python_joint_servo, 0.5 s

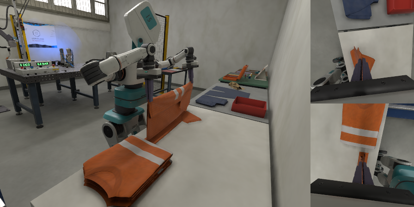R joints 104 58 -72 130 -69 106 -12, 325 -221 1070, 9 0 -100, -100 4 -8, 4. L joints 72 92 -43 122 101 -104 -60, 346 410 1070, 21 -1 -98, 98 -4 21, 4. Torso joints 357. Base. Camera 772 -935 1349, -47 82 -34, 86 51 5
right.servo_j([1.808, 1.012, -1.248, 2.274, -1.206, 1.854, -0.204])
right.gripper.move(0.004)
left.servo_j([1.260, 1.599, -0.743, 2.136, 1.760, -1.816, -1.042])
left.gripper.move(0.004)
torso.move(0.357)
base.move(0.000, 0.000, 0.000)

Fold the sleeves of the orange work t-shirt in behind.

right.servo_j([1.816, 1.020, -1.235, 2.310, -1.170, 1.858, -0.170])
right.gripper.move(0.006)
left.servo_j([1.260, 1.657, -0.744, 2.175, 1.792, -1.790, -1.048])
left.gripper.move(0.000)
